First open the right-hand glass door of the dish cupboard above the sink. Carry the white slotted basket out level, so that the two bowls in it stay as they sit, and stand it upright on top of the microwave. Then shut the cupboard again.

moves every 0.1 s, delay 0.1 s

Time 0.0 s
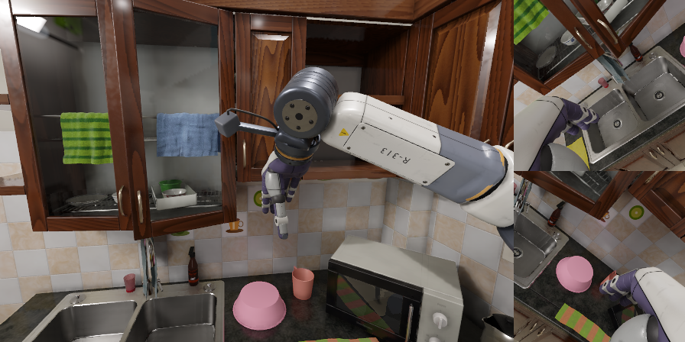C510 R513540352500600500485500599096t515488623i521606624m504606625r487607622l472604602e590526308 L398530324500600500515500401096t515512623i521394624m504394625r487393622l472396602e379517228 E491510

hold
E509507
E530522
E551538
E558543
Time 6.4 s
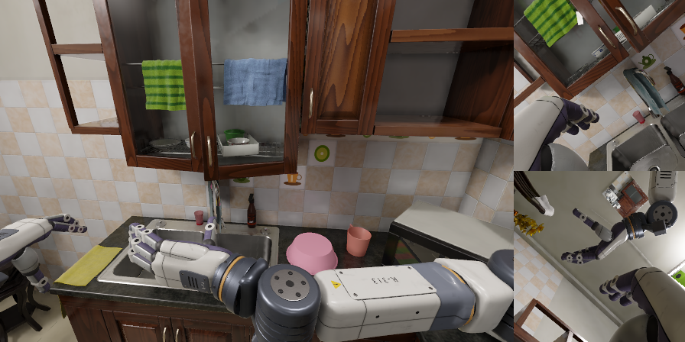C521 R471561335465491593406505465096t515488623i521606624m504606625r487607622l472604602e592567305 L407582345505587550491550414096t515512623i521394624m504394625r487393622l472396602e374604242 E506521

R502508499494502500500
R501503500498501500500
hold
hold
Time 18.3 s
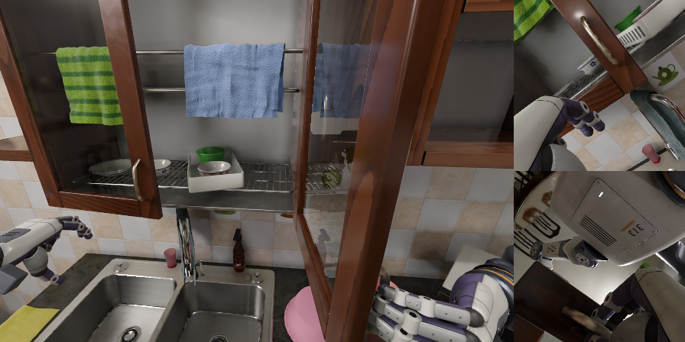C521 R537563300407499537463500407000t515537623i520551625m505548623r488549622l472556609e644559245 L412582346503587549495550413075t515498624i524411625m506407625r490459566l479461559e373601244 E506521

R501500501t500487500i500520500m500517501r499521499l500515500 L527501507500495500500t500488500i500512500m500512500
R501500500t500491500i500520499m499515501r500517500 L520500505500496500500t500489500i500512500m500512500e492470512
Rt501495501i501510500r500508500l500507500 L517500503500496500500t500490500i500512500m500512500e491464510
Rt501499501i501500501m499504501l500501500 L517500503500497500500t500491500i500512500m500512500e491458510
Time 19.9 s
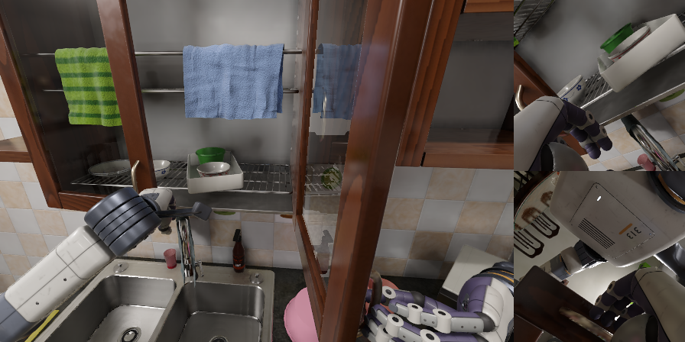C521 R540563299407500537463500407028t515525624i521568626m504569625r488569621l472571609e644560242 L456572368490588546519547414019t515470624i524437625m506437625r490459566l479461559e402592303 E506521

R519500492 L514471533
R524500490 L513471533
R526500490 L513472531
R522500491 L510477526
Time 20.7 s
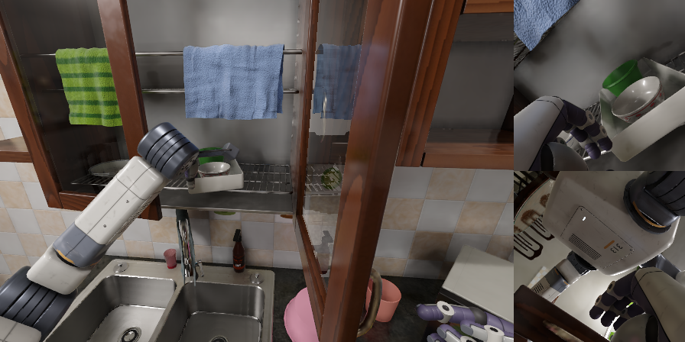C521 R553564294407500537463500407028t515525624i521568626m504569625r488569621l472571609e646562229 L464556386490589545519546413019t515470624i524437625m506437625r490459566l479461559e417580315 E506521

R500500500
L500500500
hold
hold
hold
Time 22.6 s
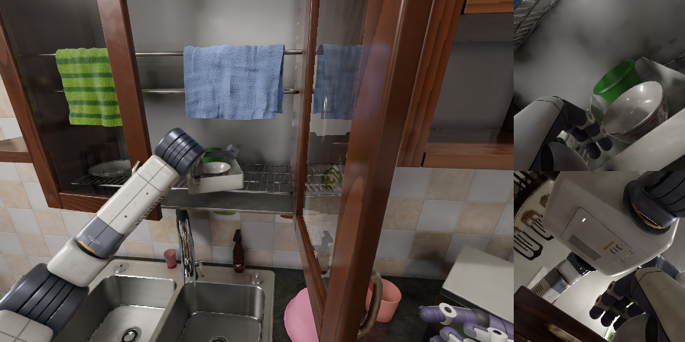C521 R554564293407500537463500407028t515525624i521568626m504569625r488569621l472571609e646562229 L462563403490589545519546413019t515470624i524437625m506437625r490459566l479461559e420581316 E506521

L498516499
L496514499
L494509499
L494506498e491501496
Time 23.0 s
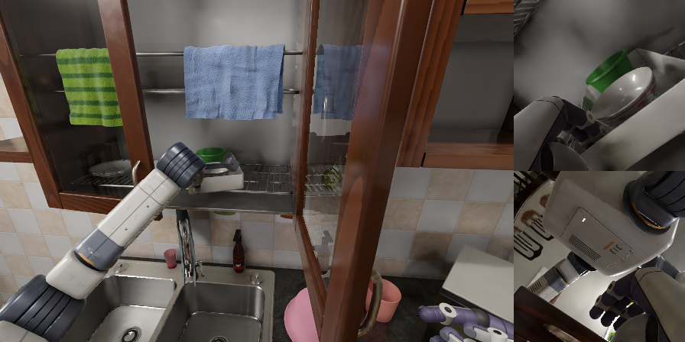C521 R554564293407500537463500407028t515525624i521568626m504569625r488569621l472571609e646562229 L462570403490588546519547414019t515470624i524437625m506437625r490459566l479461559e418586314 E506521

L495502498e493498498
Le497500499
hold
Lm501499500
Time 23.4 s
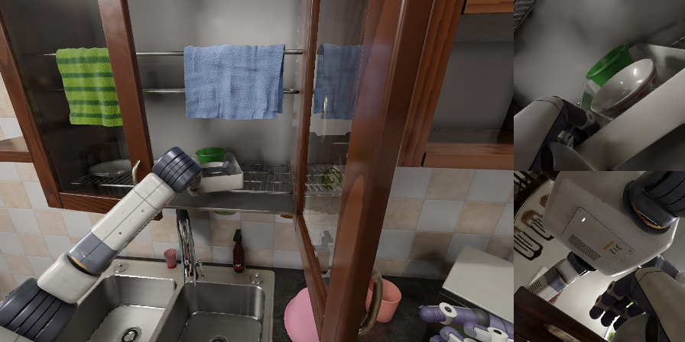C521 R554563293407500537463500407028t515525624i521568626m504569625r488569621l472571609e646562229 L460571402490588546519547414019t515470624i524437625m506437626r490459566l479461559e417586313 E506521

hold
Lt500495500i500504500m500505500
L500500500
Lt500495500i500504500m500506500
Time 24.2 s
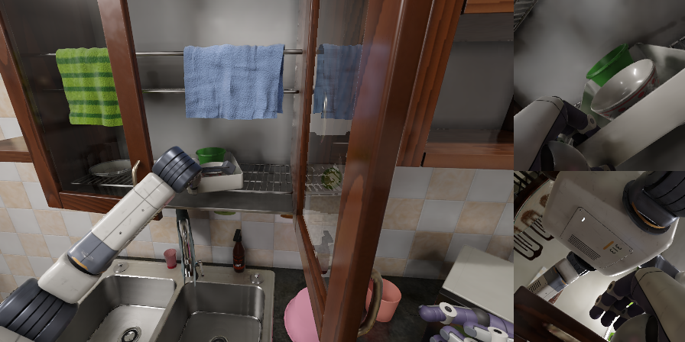C521 R554563293407500537463500407028t515525624i521568626m504569625r488569621l472571609e646562229 L460571402490588546519547414004t515464625i524444625m506446626r490459566l479461559e417586313 E506521

Lt500494498i499501499m500502498
Lt502485495i499503498m500503497r500500498l500500498
Lt503478492i498505497m499505496r500500497
Li499506498m499508496r500500497l501500497
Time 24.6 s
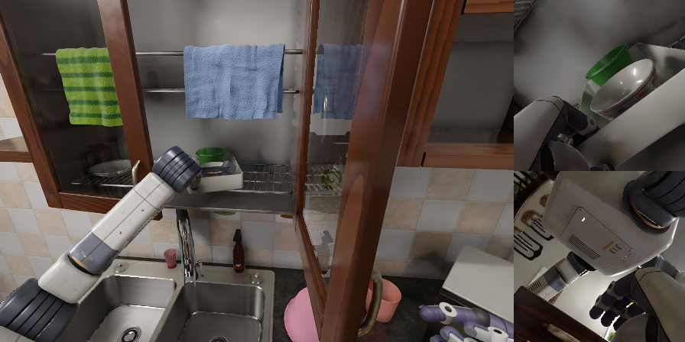C521 R554563293407500537463500407028t515525624i521568626m504569625r488569621l472571609e646562229 L460571402490589545519546413001t515462624i524445625m507447625r490459565l479461558e417586314 E506521

Lm499509496r500500497
Lt502483494i499507498r500500497l501499498
Lr500500497l500500498
Lr500500497l500500498
hold
L500498500501500500500t502482493r500499497l500499498
L500495500502500498500
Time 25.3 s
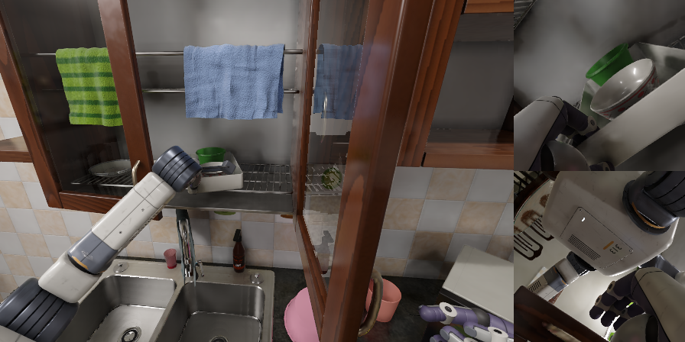C521 R554563293407500537463500407028t515525624i521568626m504569625r488569621l472571609e646562229 L460571402490589545519546413000t515461624i524446625m506447625r490460559l479460554e417585313 E506521

L500493499502500497500
L500492499502500497500r500499499l500499498
L499492499502500496500
L499491499503500496500
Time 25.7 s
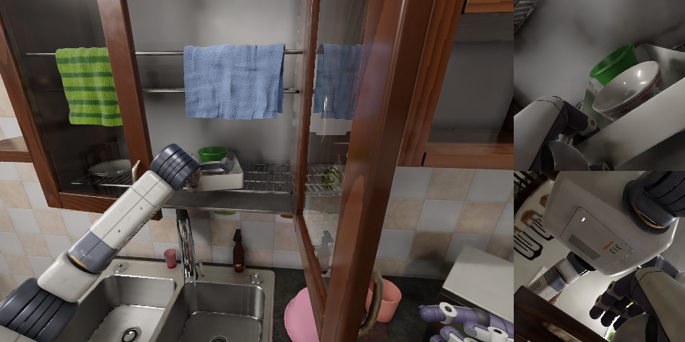C521 R554563293407500537463500407028t515525624i521568626m504569625r488569621l472571609e646562229 L460569402493588546521546414000t514461624i524446625m507447625r490459557l478459552e417585313 E506521

L499491499503500496500t504482493i498506498m499509495r499499499
L500492499503500496500
L500493499
L500496499502500498500
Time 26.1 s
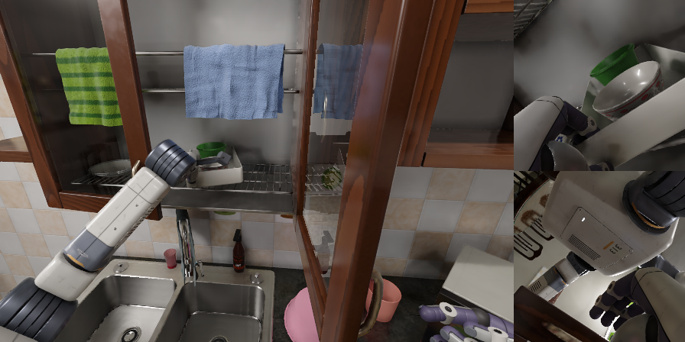C521 R554563293407500537463500407028t515525624i521568626m504569625r488569621l472571609e646562229 L460566402497588548523547415000t514461624i523446625m506447625r490458556l478459551e417585313 E506521

hold
hold
B499500500
B490500498
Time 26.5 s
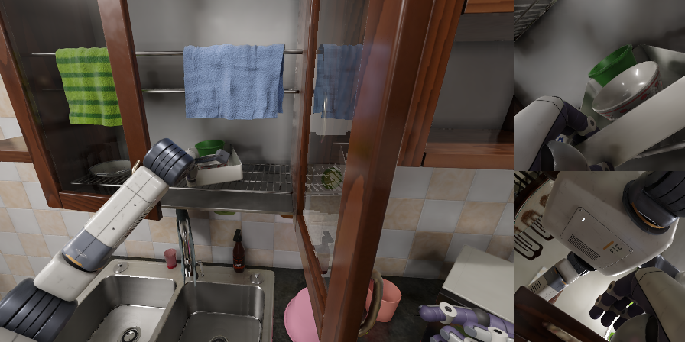C521 R554563293407500537463500407028t515525624i521568626m504569625r488569621l472571609e646562229 L460565402499587549524548415000t514461624i523446625m506447625r490458556l478459551e417585313 E506521

B475500494
B461500491
B453500490
B455500490
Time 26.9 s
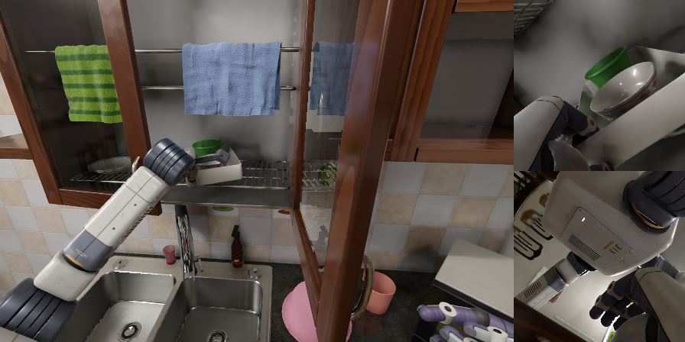C521 R554564293407500537463499407028t515525624i521568626m504569625r488569621l472571609e646562226 L460566402499588548524547415000t515461624i523445625m506447625r490458556l478459551e416585310 E506521

B465499492
B482499496
hold
hold
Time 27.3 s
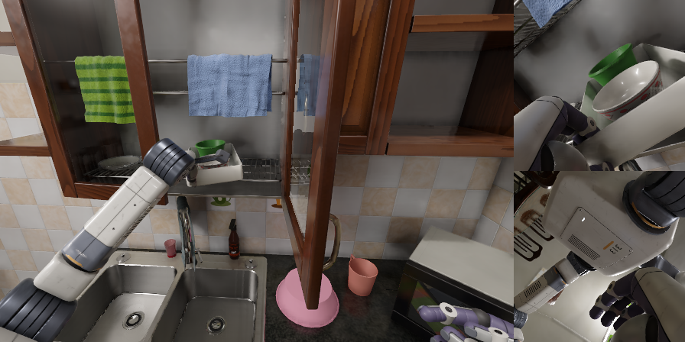C520 R554563294407499537463500407028t515525624i521568626m504569625r488569621l472571609e646562232 L460564403499587550524549416000t514461624i523446625m506447625r490458556l478459551e416586317 E506521

hold
hold
hold
hold
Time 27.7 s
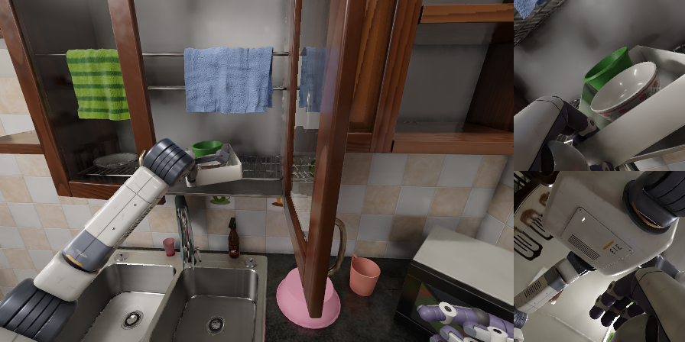C521 R554564293407500537463499407028t515525624i521568626m504569625r488569621l472571609e646562228 L460566402499587548524547415000t514461624i523446625m506447625r490458556l478459551e417585312 E506521

hold
hold
hold
hold
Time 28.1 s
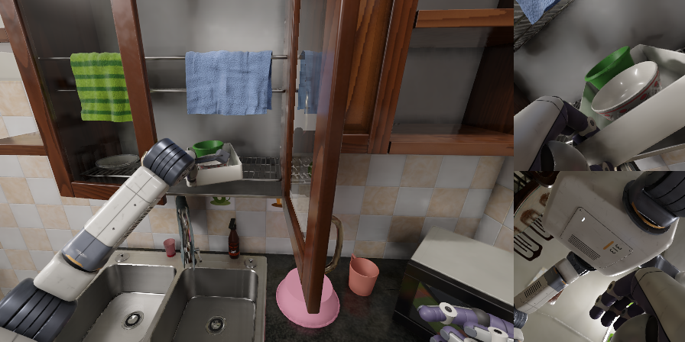C521 R554563293407500537463500407028t515525624i521568626m504569625r488569621l472571609e646562229 L460565402499587549524548415000t514461624i523446625m506447625r490458556l478459551e416585313 E506521

L500497493501501500500
L499497488
L498498484500502501500
L498499481500504501500
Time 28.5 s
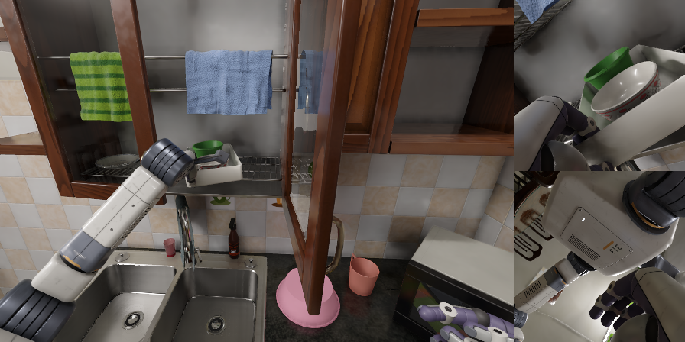C521 R554563293407500537463500407028t515525624i521568626m504569625r488569621l472571609e646562229 L460565400499587549523548415000t514461624i523446625m506447625r490458556l478459551e415586313 E506521

L497499475499505502500
L496498468499506502500
L496497460499507502500
L496497454500508502500
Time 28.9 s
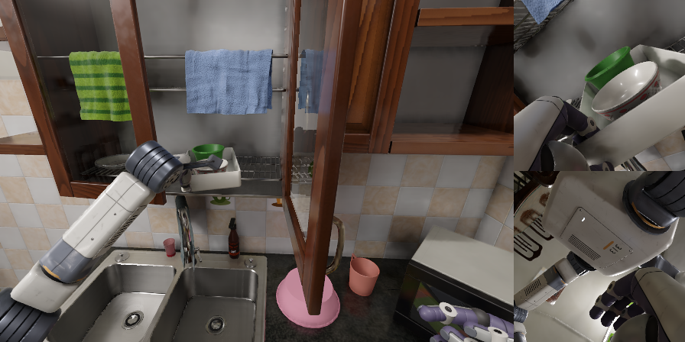C521 R554564293407500537463500407028t515525624i521568626m504569625r488569621l472571609e646562228 L459565389500588547515547413000t514461624i523446625m506447625r490458556l478459551e408588308 E506521

L496498452500507501500e476503483
L496499452500507500500
L496500451500508500500
L496500452500508500500
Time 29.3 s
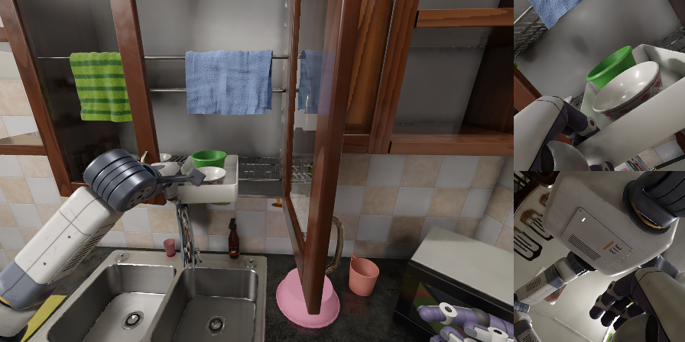C521 R554564293407500537463500407028t515525624i521568626m504569625r488569621l472571609e646562229 L457564373502588547507546412000t514461624i523446625m506447625r490458556l478459551e401589304 E506521

L496500454500507500500
L497500458500506499500
L497505465500505499500t505482493i499506497r500499500
L498511472500504499500
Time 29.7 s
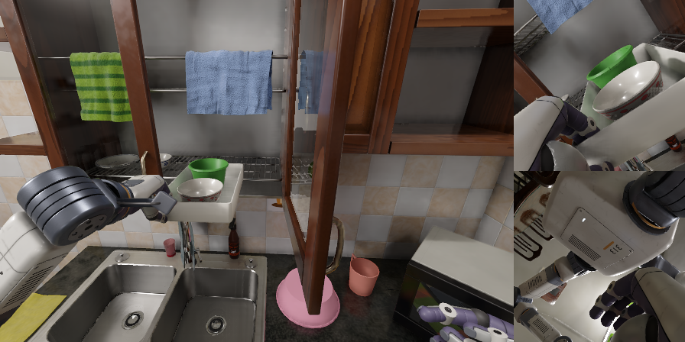C521 R554564293407500537463500407028t515525624i521568626m504569625r488569621l472571609e646562229 L456565355506589546498546411000t514461624i523446625m506447625r490458556l478459551e393591296 E506521

L499520481
L500527488500502499500
L500532495
L501533498
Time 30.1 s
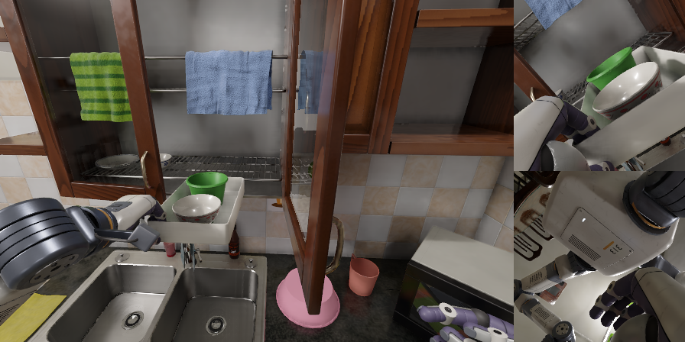C521 R554564293407500537463500407028t515525624i521568626m504569625r488569621l472571609e646562229 L455574346509589545494546411000t515461624i524446624m506447625r490457556l478459551e387596286 E506521

L501529499
L501524499
L500517499
L500511499
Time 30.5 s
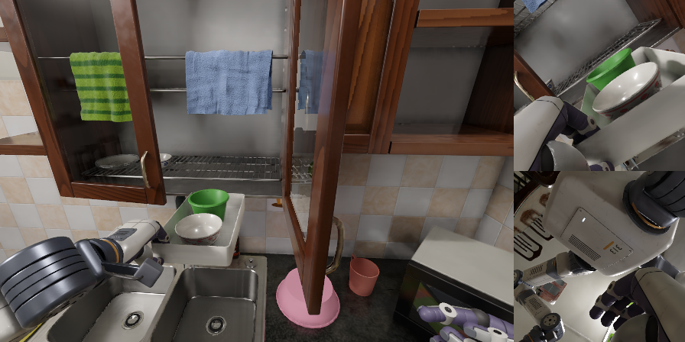C521 R554564293407500537463500407028t515525624i521568626m504569625r488569621l472571609e646562229 L456584346509589545494546411000t515461624i524445624m506447625r490457556l478459551e385600280 E506521

L500506499e498500495
Le498498500
hold
hold
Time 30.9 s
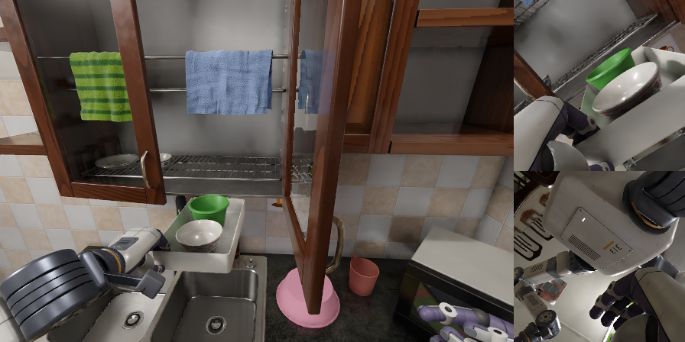C521 R554563293407500537463500407028t515525624i521568626m504569625r488569621l472571609e646562229 L456587346509589545494546411000t515461624i524445624m506447625r490457556l478459551e384601278 E506521

hold
R500501500 L500500500
R500505500e500505500 L500503500e500503501
R500510499e500510500 L500509500e500509501
R500515499e500516499 L500515500e501515501
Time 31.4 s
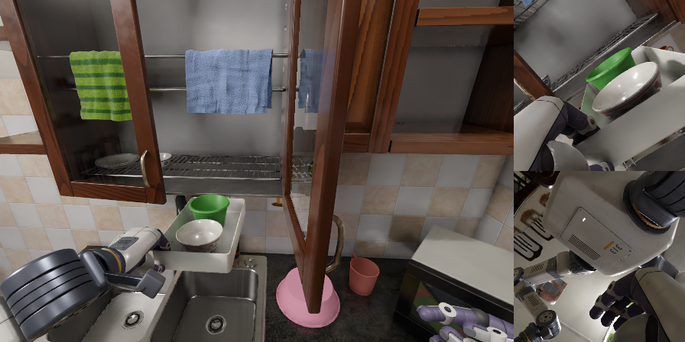C521 R554563293407500537463500407028t515525624i521568626m504569625r488569621l472571609e646562229 L456587346509589545494546411000t515461624i524445624m506447625r490457556l478459551e384600278 E506521

R500520500e500521500 L500519500e501520500
R500525500e500525500 L500524499e501524500
R500529500e500526500 L500528499e500527498
R500531500e500526500 L500530499e500528496
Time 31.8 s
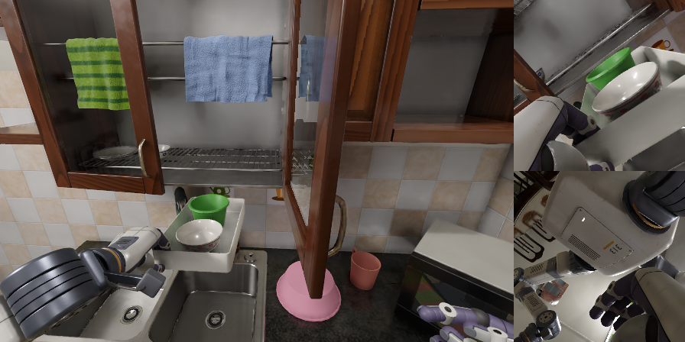C521 R554564293407500537463500407028t515525624i521568626m504569625r488569621l472571609e646562229 L456588346509589545494545411000t515461624i524445624m506447625r490457556l478459551e384601278 E506521

R500529500e500526500 L500528500e500526497
R500526500e500526500 L500525500e500525499
R500524499e500525500 L500524500e500524501
R500525499e500525500 L500525499e500525500
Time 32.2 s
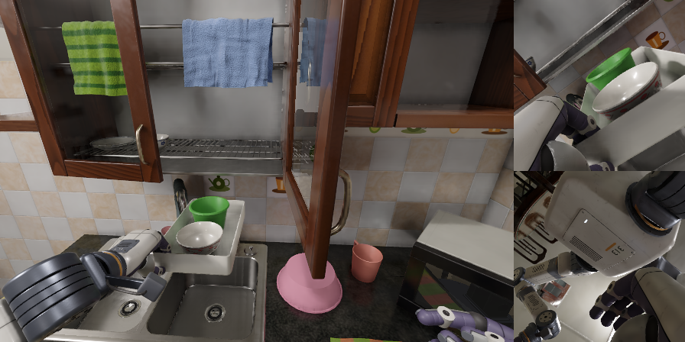C521 R554565293407500537463500407028t515525624i521568626m504569625r488569621l472571609e646561229 L456589346509589545494545411000t515461624i524445624m506447625r490457556l478459551e383600277 E506521

R500525499e500525500 L500525499e500525500
R500525500e500526500 L500524499e501525500
R501524500e500525500 L500523500e501525501
R501524500e500525500 L500523500e501524501
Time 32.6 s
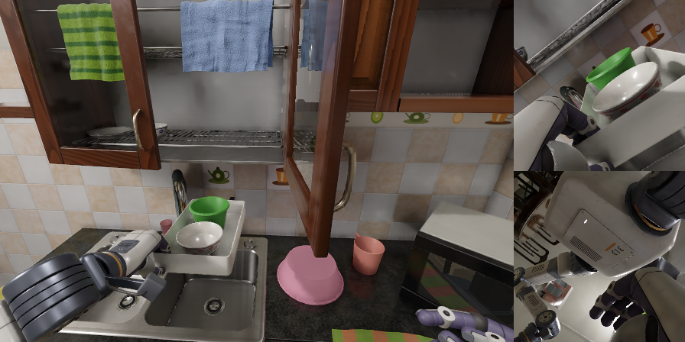C521 R554565293407500537463500407028t515525624i521568626m504569625r488569621l472571609e646561229 L456589346509589545494545411000t515461624i524445624m506447625r490457556l478459551e383600277 E506521

R500525500e500525500 L500524500e500525500
R500526500e500526500 L500525499e500525500
R500526499e500526500 L500525499e500526500
R500524499e500525500 L500524499e501525501
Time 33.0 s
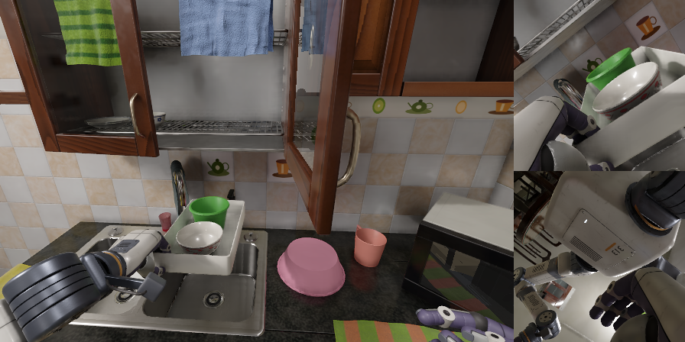C521 R554565293407500537463500407028t515525624i521568626m504569625r488569621l472571609e646561229 L456589346509589545494545411000t515461624i524445624m506447625r490457556l478459551e383600277 E506521

R500524500e500525500 L500523500e501524501
R500525500e500525500 L500524500e500525500
R500524500e500525500 L500523500e500524501
R500521500e500525500 L500521499e501524503
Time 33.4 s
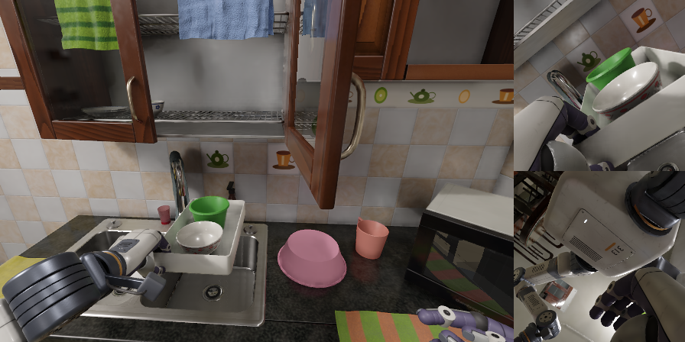C521 R554565293407500537463500407028t515525624i521568626m504569625r488569621l472571609e646561229 L456588346509589545494545411000t515461624i524445624m506447625r490457556l478459551e383600277 E506521

R500516500e500522500 L500515499e502520504
R500510500e500514500 L500509500e502513502
L500503500
R500502499
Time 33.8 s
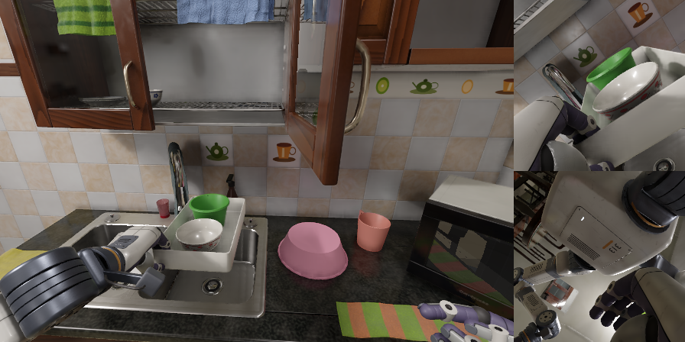C521 R554563293407500537463500407028t515525624i521568626m504569625r488569621l472571609e646562229 L456586346509589545494545411000t515461624i524445624m506447625r490457556l478459551e384600278 E506521

hold
R500501499
Li499505498
hold
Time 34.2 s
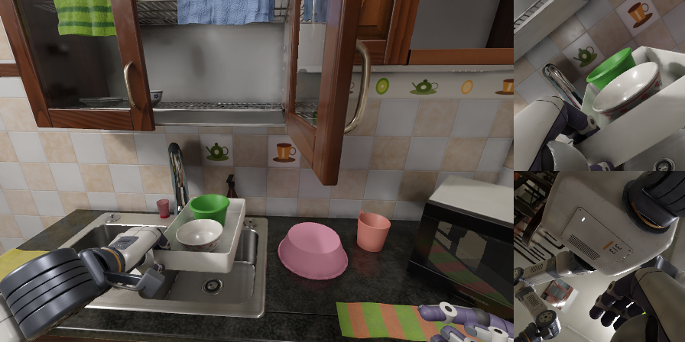C521 R554563293407500537463500407028t515525624i521568626m504569625r488569621l472571609e646562229 L456587346509589545494546411000t515461624i524445624m506447625r490457556l478459551e384601278 E506521

B500500498
B500500492
B501500484
B501500475
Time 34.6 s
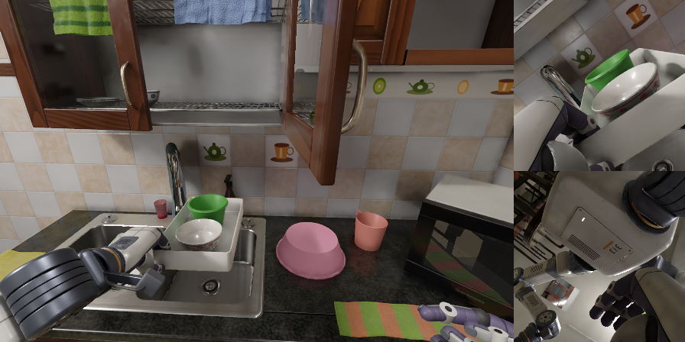C521 R554563293407500537463500407028t515525624i521568626m504569625r488569621l472571609e646562229 L456587346509589545494546411000t515461624i524445624m506447625r490457556l478459551e384601278 E506521

B501500466
B501500458
B502500451
B502501443
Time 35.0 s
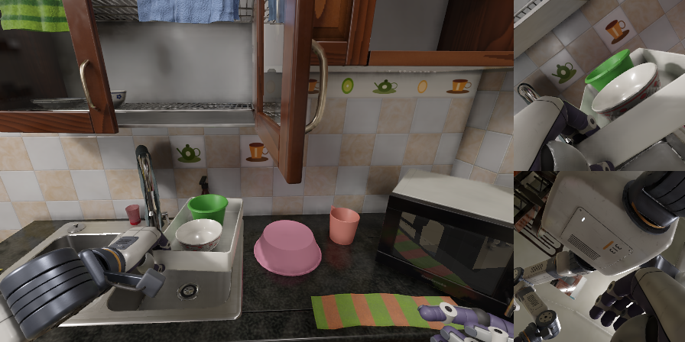C521 R554563293407500537463500407028t515525624i521568626m504569625r488569621l472571609e646562231 L456587346509589545494545411000t515461624i524445624m506447625r490457556l478459551e383601276 E506521

B502501437
B503500433
B503501428
B503501424
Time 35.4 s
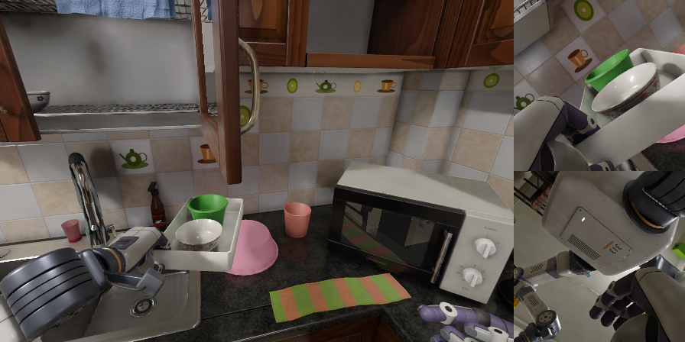C521 R554563293407500537463500407028t515525624i521568626m504569625r488569621l472571609e645562232 L456587346509589545494545411000t515461624i524445624m506447625r490457556l478459551e382601275 E506521

B503501421
B503502419
B503501417
B503501418
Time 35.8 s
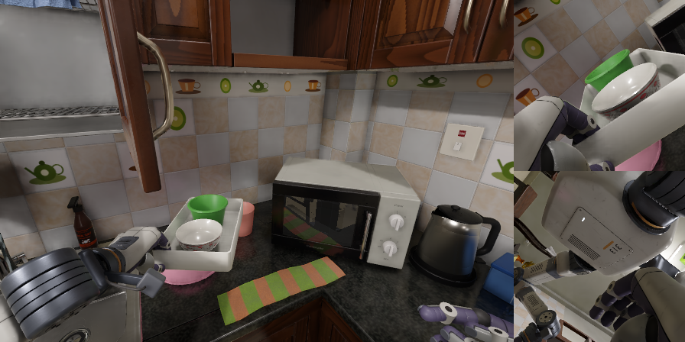C521 R554563293407500537463500407028t515525624i521568626m504569625r488569621l472571609e645562233 L456587346509589545494545411000t515461624i524445624m506447625r490457556l478459551e382601274 E506521

L501499500501500500500 B502502418
L500499499 B502502422
B502502425
B502502428
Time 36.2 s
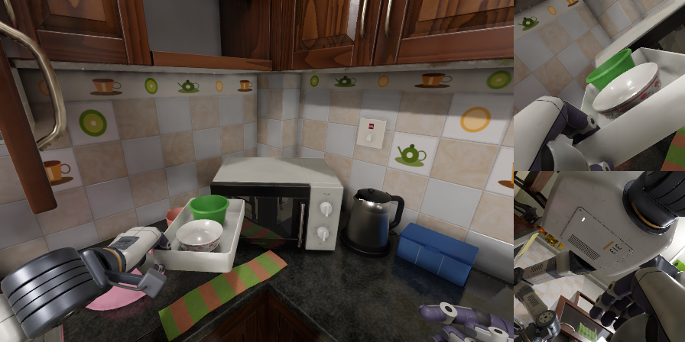C521 R554563293407500537463500407028t515525624i521568626m504569625r488569621l472571609e646562229 L456587346508589545494545411000t515461624i524445624m506447625r490457556l478459551e384601278 E506521

B502502432
B501502438
B501502444
B501502451
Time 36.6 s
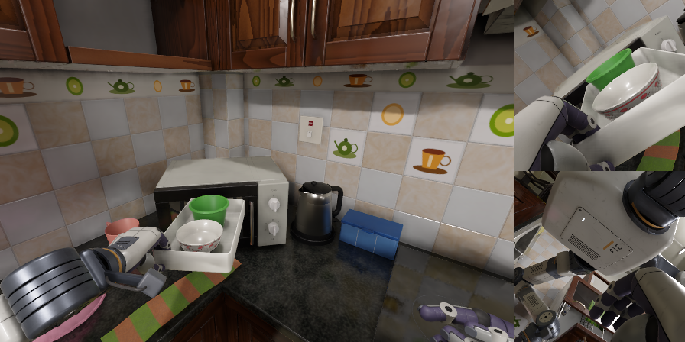C521 R554563293407500537463500407028t515525624i521568626m504569625r488569621l472571609e646562229 L456587346508589545494545411000t515461624i524445624m506447625r490457556l478459551e384601278 E506521

B501501458
B501501467
B500501475
B500501483
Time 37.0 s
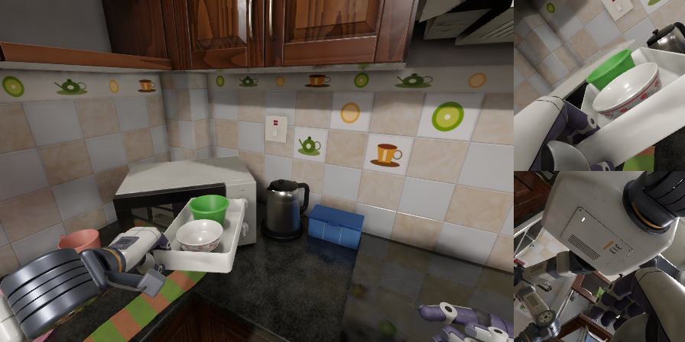C521 R554563293407500537463500407028t515525624i521568626m504569625r488569621l472571609e645562228 L455587346508589545494545411000t515461624i524445624m506447625r490457556l478459551e384601278 E506521

B500500492
hold
hold
hold
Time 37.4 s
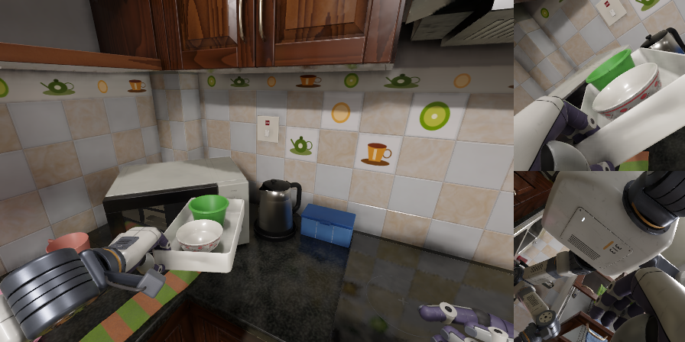C521 R554563293407500537463500407028t515525624i521568626m504569625r488569621l472571609e646562229 L456587346508589545494545411000t515461624i524445624m506447625r490457556l478459551e384601278 E506521

hold
L500496499
L500492500
L500486500501499499500
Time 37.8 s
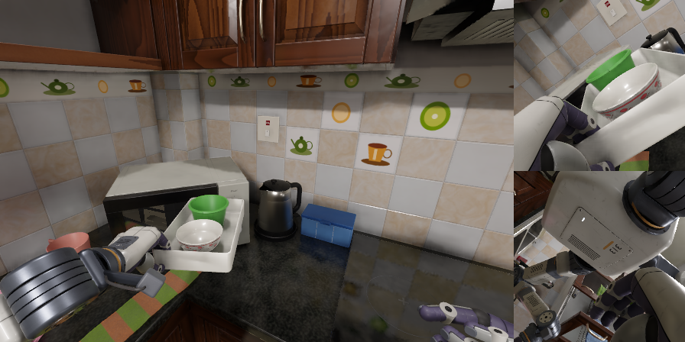C521 R554563293407500537463500407028t515525624i521568626m504569625r488569621l472571609e646562229 L455586346508589545494545411000t515461624i524445624m506447625r490457556l478459551e384601278 E506521

L500482501501498499500
L500478501501497499500
L500475502501497500500
L499474504501497500500
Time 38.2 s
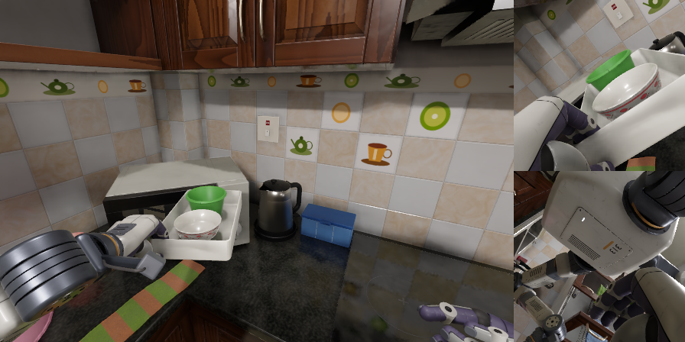C521 R554563293407500537463500407028t515525624i521568626m504569625r488569621l472571609e646562229 L455578346507589545497546411000t515461624i524445624m506447625r490457556l478459551e387597285 E506521

L497476508
L494481514501497499500
L492486520501497499500
L490491526501497499500
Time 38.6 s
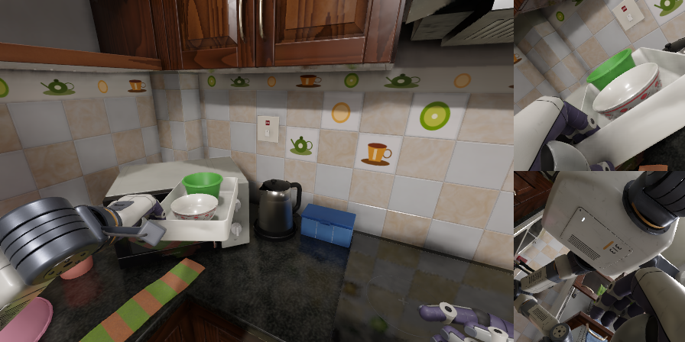C521 R554563293407500537463500407028t515525624i521568626m504569625r488569621l472571609e646562229 L453570351505589546500546411000t515461624i524445624m506447625r490457556l478459551e390594291 E506521

L488495531501497499500
L486498536502496500500
L484499541502496500500
L482500545502496499500
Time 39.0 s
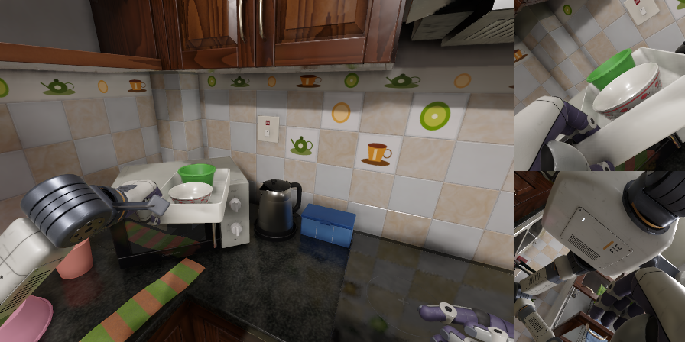C521 R554563293407500537463500407028t515525624i521568626m504569625r488569621l472571609e646562229 L448569365503589546504546411000t515461624i524445624m506447625r490457556l478459551e392593293 E506521

L481500548501496499500
L480500550502496499500
L480499551502496499500
L480500552502495499500
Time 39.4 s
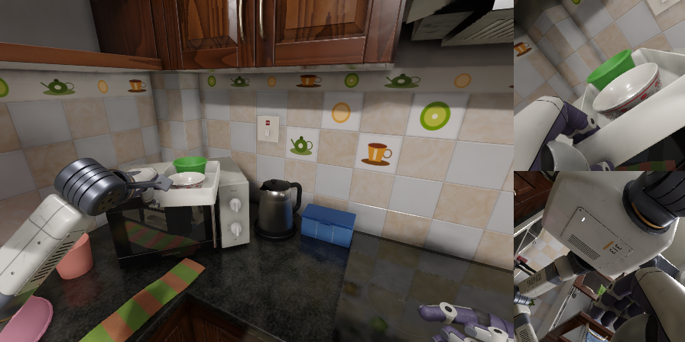C521 R554563293407500537463500407028t515525624i521568626m504569625r488569621l472571609e646562229 L441570382502589546509546412000t515461624i524445624m506447625r490457556l478459551e394593296 E506521

L480499552502495500500
L480499552502495500500e515489517
L481499550502496500500
L482499547502496499500
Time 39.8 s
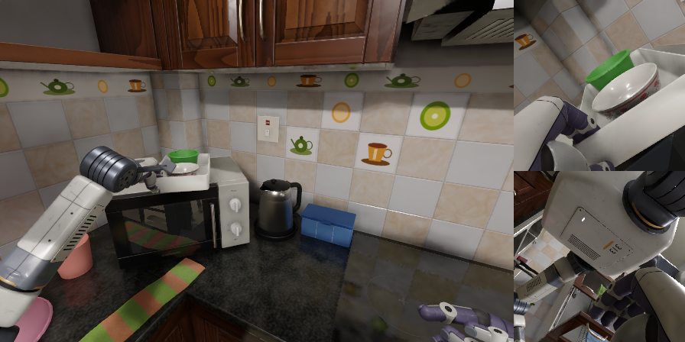C521 R554563293407500537463500407028t515525624i521568626m504569625r488569621l472571609e646562229 L432570406499589546515546412000t515461624i524445624m506447625r490457556l478459551e402588304 E506521

L483499543502496499500
L485499539502496500500
L487500535502497500500
L489502529503498500500
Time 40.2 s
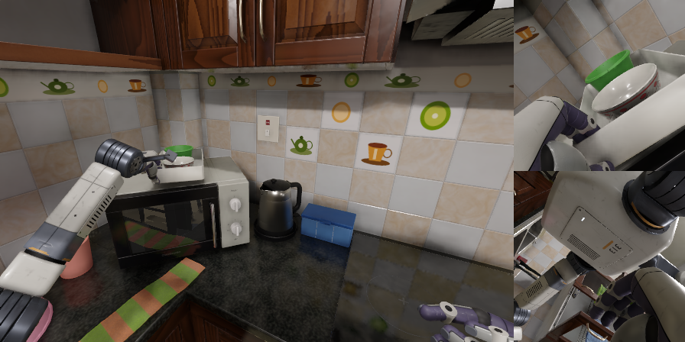C521 R554563293407500537463500407028t515525624i521568626m504569625r488569621l472571609e646562229 L426570420497589546519546413000t515461624i524445624m506447625r490457556l478459551e408584310 E506521

L491505524502498500500
L495509514
L498512506
L500512501
